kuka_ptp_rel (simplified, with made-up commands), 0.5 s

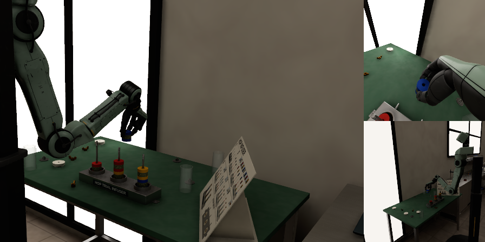R joints 30 10 113 28 -90 -4, 581 -135 215, 8 35 -93, 98 -19 2, 34, tips 19 29 148, 31 81 150, 8 82 150, -13 51 67. Torso joints 766. Base. Camera -935 -815 660, 94 27 -23, 29 -96 5

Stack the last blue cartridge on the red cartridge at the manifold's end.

PTP_REL {A1 -5.50, A2 -8.75, A3 16.11, A4 -0.52, A5 -6.10, A6 4.15}
GRIP(19.0)
